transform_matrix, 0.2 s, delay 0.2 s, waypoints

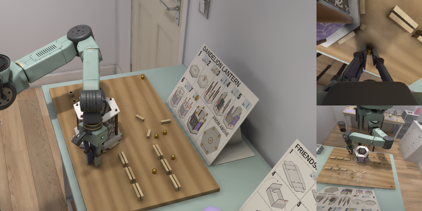R 421 -314 40, 0 0 -100, 22 -98 0, 15. Base. Camera -122 -1272 1054, 53 62 -58, 78 -62 5
matrix: 0.976 0.219 0.002 0.421 0.219 -0.976 -0.002 -0.314 0.001 0.003 -1.000 0.040; gripper: 0.015
base: 0.000 0.000 0.000

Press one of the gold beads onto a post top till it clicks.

matrix: 0.976 0.220 0.001 0.422 0.220 -0.976 -0.001 -0.314 0.001 0.001 -1.000 0.082; gripper: 0.013
